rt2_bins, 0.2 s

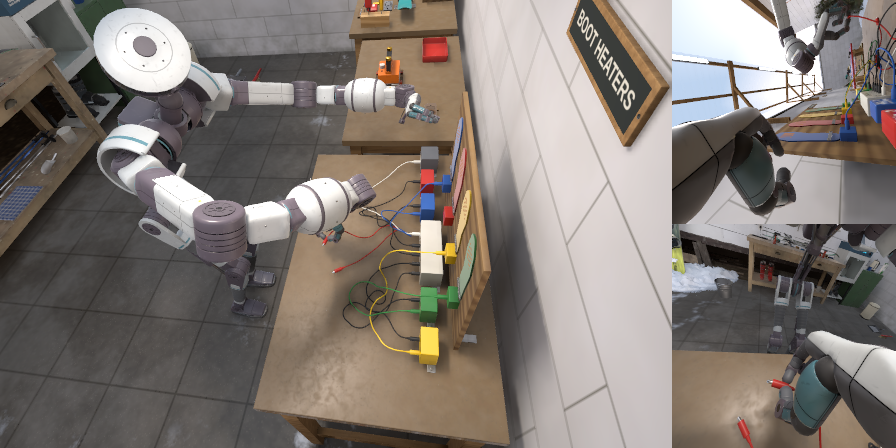R 619 -208 101, -3 -27 -96, -91 41 -9, 0, tips 24 45 132, 27 71 135, 9 55 79. L 980 257 253, 81 -58 -7, 44 69 -57, 11, tips 24 -36 133, 26 -80 135, 9 -54 93. Base. Camera 874 -929 1127, -18 60 -78, 98 14 -11

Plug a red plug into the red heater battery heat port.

0 133 141 141 125 118 183 255 128 128 128 128 128 128 128 128 128 128 128 128 128 128 128 231 128 128 128 128 128 128 128 128 128 128 128 128
